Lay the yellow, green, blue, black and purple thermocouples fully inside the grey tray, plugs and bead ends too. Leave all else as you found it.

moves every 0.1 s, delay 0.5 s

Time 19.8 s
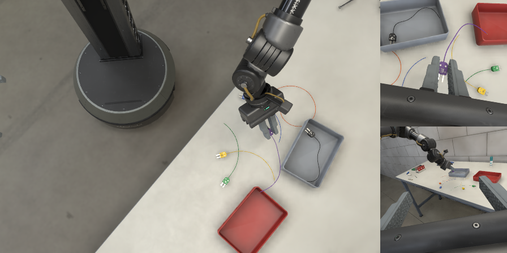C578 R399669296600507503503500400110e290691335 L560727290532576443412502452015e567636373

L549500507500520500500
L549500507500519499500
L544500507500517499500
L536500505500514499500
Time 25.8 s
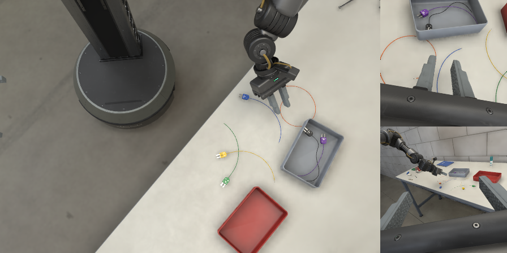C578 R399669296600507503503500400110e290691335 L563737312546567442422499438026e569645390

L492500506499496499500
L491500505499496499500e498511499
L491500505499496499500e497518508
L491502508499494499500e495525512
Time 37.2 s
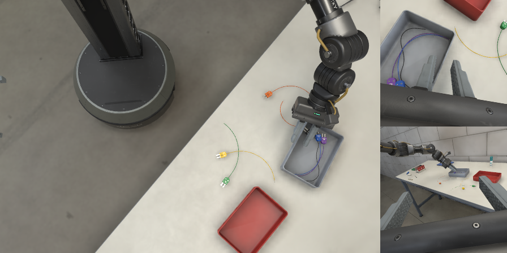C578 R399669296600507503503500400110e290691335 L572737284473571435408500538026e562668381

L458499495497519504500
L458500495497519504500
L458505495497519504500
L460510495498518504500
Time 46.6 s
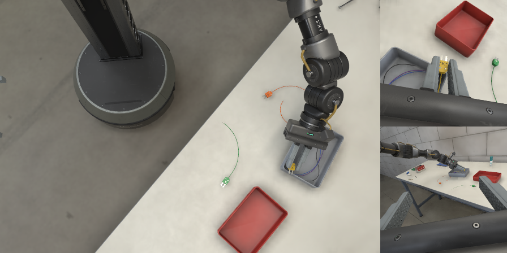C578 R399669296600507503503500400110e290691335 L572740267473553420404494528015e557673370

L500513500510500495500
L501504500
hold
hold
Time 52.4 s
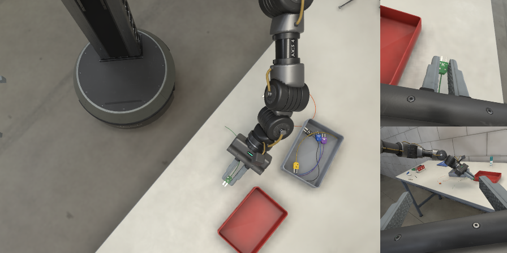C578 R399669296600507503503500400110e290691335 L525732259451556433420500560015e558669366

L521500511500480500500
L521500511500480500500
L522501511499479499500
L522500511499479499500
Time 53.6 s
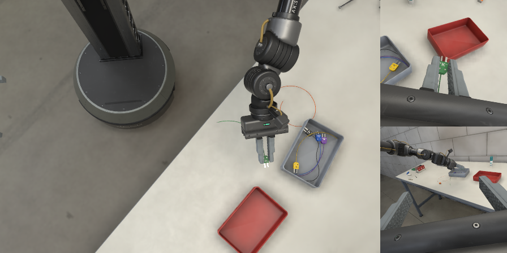C578 R399669296600507503503500400110e290691335 L551724272518555418402500479015e564665385

L521500512500479499500
L521500511500480499500
L521500511500480500500
L521500512500479500500
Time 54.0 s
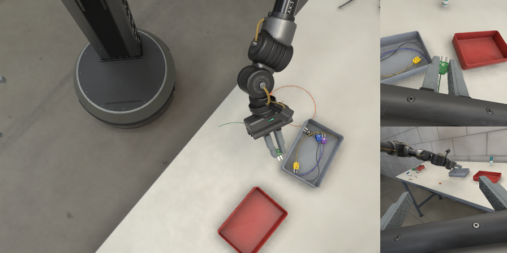C578 R399669296600507503503500400110e290691335 L560724276541555427413500451015e563667384

L521501512500479500500
L521500512501479499500
L521500512501479499500
L520500512500480499500
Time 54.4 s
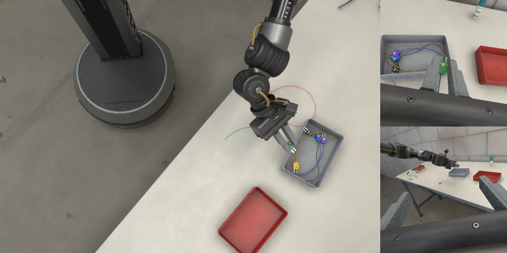C578 R399669296600507503503500400110e290691335 L569724281561554442430501428015e561672382

L520500512500480500500
L521500512500479500500
L521500512500479500500
L520500512500479499500
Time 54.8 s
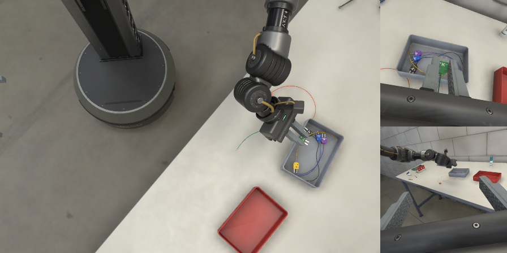C578 R399669296600507503503500400110e290691335 L578724286575554462454501411015e556681379

L520500512501480499500
L520499512501480499500
L520499512500480500500
L519500512500480500500
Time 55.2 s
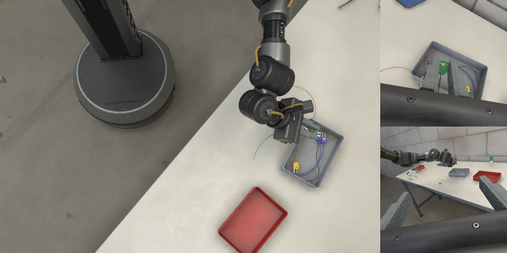C578 R399669296600507503503500400110e290691335 L587724291583554486482501402015e551686373

L520500512500480499500
L520500512501480499500
L518500511500481500500
L514499509500485500500
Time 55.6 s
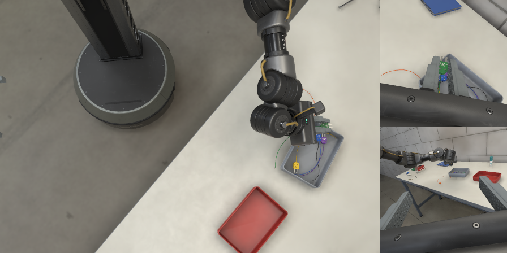C578 R399669296600507503503500400110e290691335 L595724296584553511511502401015e548686365

hold
hold
L500500501500500500500
hold
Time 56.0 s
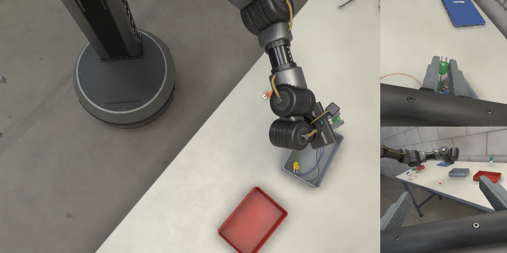C578 R399669296600507503503500400110e290691335 L603724301578553534539502408015e545683355

L500500500
hold
hold
hold
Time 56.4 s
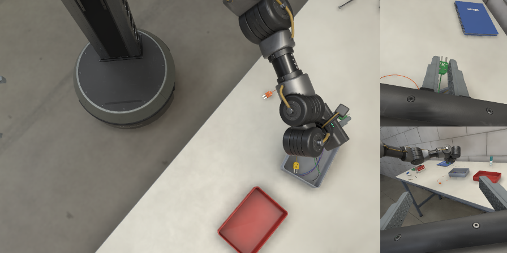C578 R399669296600507503503500400110e290691335 L606724302574553542548502412015e544681352

hold
hold
hold
L500511500501500500500
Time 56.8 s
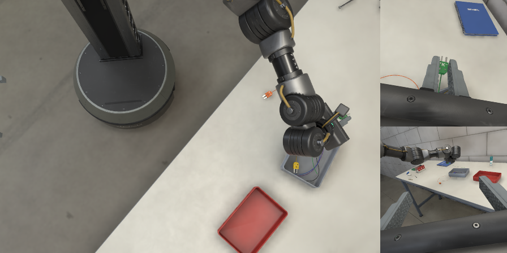C578 R399669296600507503503500400110e290691335 L606724302574553542548502412015e544681352

L500524500502500499500
L499535498502501499500
L499536496502503499500
L498528490501509500500
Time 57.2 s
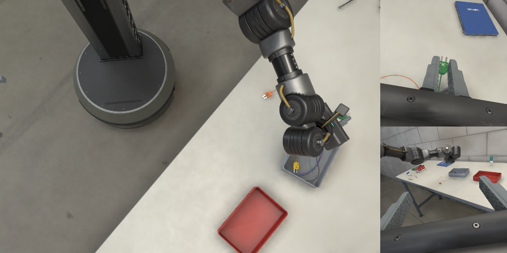C578 R399669296600507503503500400110e290691335 L606724302574553542548502412015e544681352

L496516482500514500500
L494507479500518501500
L494502478500519501500
L495501479499519502500
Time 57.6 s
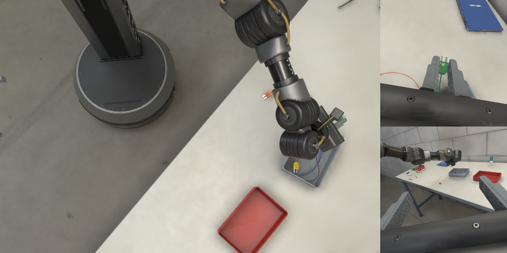C578 R399669296600507503503500400110e290691335 L606735302575551543548504412015e539682347

L494501478499518502500
L495503479499517503500
L495506481499515505500
L498510488498510511500
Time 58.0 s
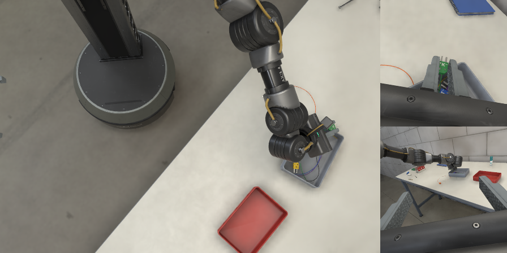C578 R399669296600507503503500400110e290691335 L604741295582551527529505404015e540684350

L499515495497504515500
L500518499497501517500
L500517500497500516500
L500510501498500510500
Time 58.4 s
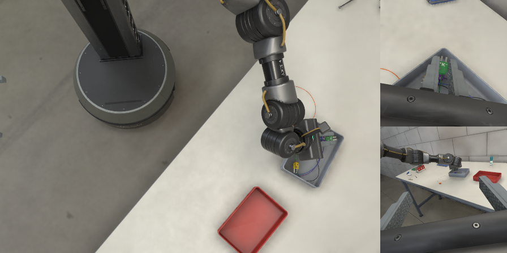C578 R399669296600507503503500400110e290691335 L602742286584554506504505400015e544683354

hold
hold
L500500500
hold
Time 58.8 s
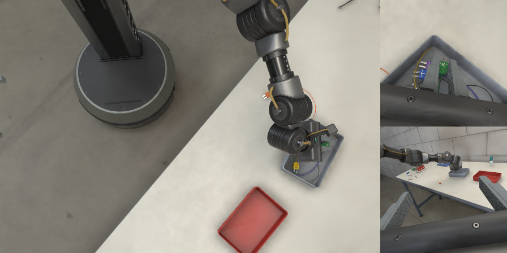C578 R399669296600507503503500400110e290691335 L602748284572570499498501400015e543684354

hold
hold
hold
hold
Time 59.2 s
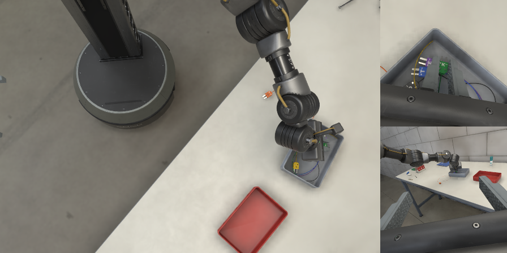C578 R399669296600507503503500400110e290691335 L602750284567574498497500400015e543685354

hold
L500500500500500501511
hold
hold
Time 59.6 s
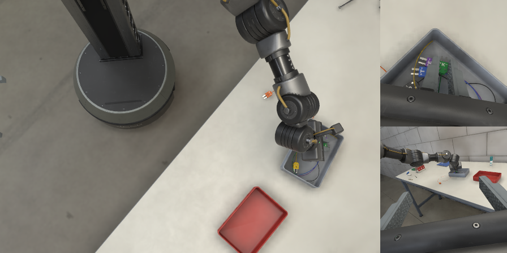C578 R399669296600507503503500400110e290691335 L602750284567574498497500400015e543684354

hold
L500498500
L500490500500500499500
L500479501500500498500
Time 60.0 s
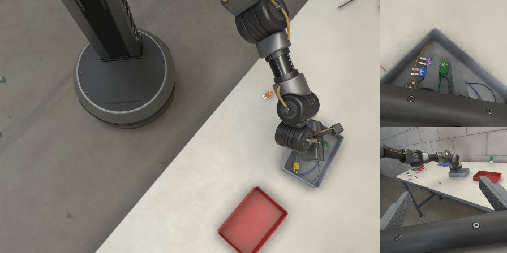C578 R399669296600507503503500400110e290691335 L602750284567574498497500400025e543684354

L497468503500500496500
L494460507500499495500
L488458513500500494500e506508522
L483459518500500492500
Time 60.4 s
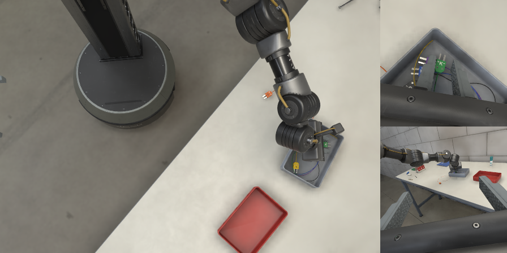C578 R399669296600507503503500400110e290691335 L602749284567574498497500400026e543684354

L480461521500500491500
L480462521500499491500
L483468518500499493500
L487476514501499495500
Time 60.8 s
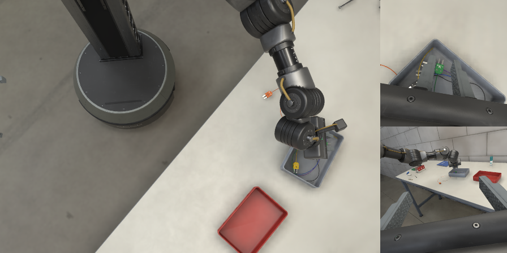C578 R399669296600507503503500400110e290691335 L600736286571570498498499400026e547685361

L493486508501499497500
hold
L500500501
hold
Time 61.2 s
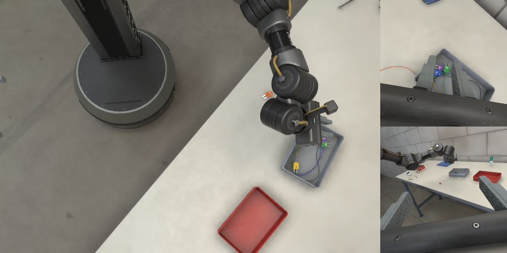C578 R399669296600507503503500400110e290691335 L592720294579562497497499400026e546691369

hold
hold
hold
hold
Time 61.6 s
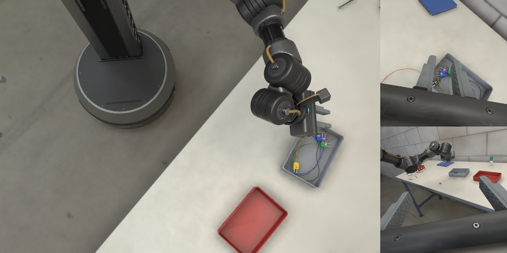C578 R399669296600507503503500400110e290691335 L589715297581559498498500400026e545693370

hold
hold
hold
hold
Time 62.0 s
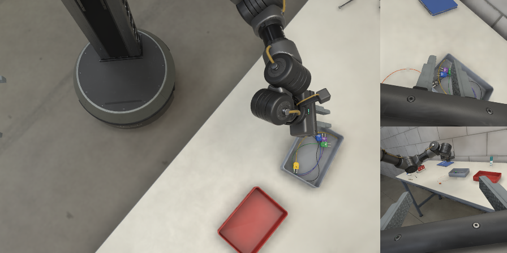C578 R399669296600507503503500400110e290691335 L589715297581559498498500400026e545693370

hold
hold
hold
hold
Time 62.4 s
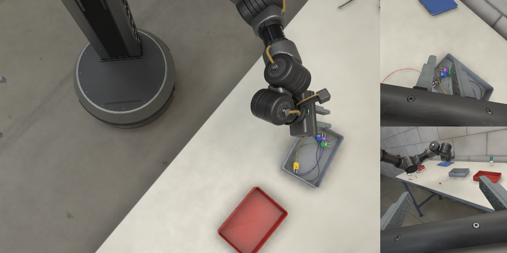C578 R399669296600507503503500400110e290691335 L589715297581559498498500400026e545693370

done
